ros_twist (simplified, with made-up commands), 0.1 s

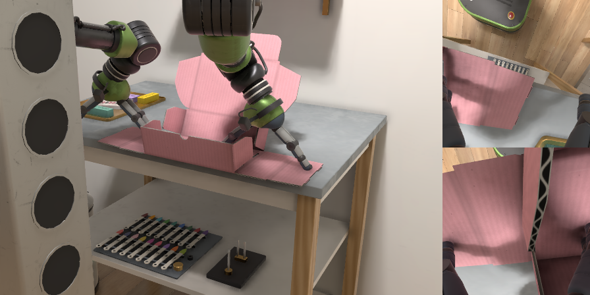R 468 -132 757, 8 0 -100, 4 100 0, 126, tips 0 -103 127, 12 103 128, -12 103 128. L 395 230 779, -1 4 -100, -23 97 4, 126, tips 0 103 127, 12 -104 128, -12 -102 129. Base. Camera -512 -556 1170, 83 45 -34, 48 -88 2

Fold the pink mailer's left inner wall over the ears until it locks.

right_twist: {linear: {x: 0.000, y: 0.000, z: 0.000}, angular: {x: 0.00, y: 0.00, z: 0.00}}
right_gripper: {position: 0.126}
right_thumb: {thumb_x: 0.000, thumb_y: 0.000, thumb_z: 0.000}
right_index: {index_x: 0.000, index_y: 0.000, index_z: 0.000}
right_middle: {middle_x: 0.000, middle_y: 0.000, middle_z: 0.000}
left_twist: {linear: {x: -0.174, y: 0.014, z: -0.062}, angular: {x: -0.66, y: -0.55, z: 1.18}}
left_gripper: {position: 0.126}
left_thumb: {thumb_x: 0.000, thumb_y: 0.000, thumb_z: 0.000}
left_index: {index_x: 0.000, index_y: 0.000, index_z: 0.000}
left_middle: {middle_x: 0.000, middle_y: 0.000, middle_z: 0.000}
cmd_vel: {linear: {x: 0.000, y: 0.000}, angular: {z: 0.00}}
